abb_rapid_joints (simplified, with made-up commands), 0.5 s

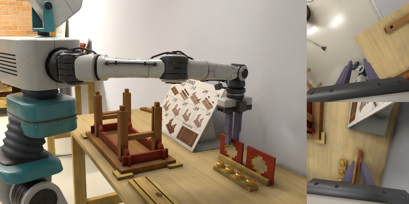R joints 92 53 -101 50 -83 84 103, 547 -514 94, 0 0 -100, 96 -28 0, 26. L joints 102 95 -94 125 -87 97 -100, 309 420 159, 0 0 -100, 77 -64 0, 43. Torso joints 339. Base. Camera -432 -1102 494, 68 70 -22, 72 -69 1
T_ROB_R: MoveAbsJ [91.6,53.3,-100.7,50.4,-83.2,83.6,103.2], v10, fine, tool0;
T_ROB_R: g_MoveTo 25.9;
T_ROB_L: MoveAbsJ [101.6,95.2,-93.7,125.2,-86.5,97.1,-99.6], v10, fine, tool0;
T_ROB_L: g_MoveTo 42.6;
Set_torso [338.7];
Set_base [0.0,0.0,0.0];

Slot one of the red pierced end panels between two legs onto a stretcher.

T_ROB_R: MoveAbsJ [91.1,53.0,-102.9,50.0,-81.6,81.3,103.3], v30, fine, tool0;
T_ROB_R: g_MoveTo 0.0;
